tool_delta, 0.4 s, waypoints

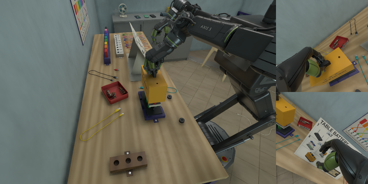R 139 340 864, 1 100 -2, -99 0 -17, 36, tips 15 21 124, 23 72 125, 7 72 125, -10 40 66, -21 40 59. L 67 339 522, -1 100 2, 99 0 16, 8, tips 14 -34 124, 23 -57 125, 5 -57 125, -10 -43 56, -20 -38 54. Base. Camera 566, 0 67 74, 100 0 0

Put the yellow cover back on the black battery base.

R499500500500500500501t500500500m500500500r500500500l500500500 L500501539500500500492t504472487i497516493m500513493r500500500l501500500 B500500500
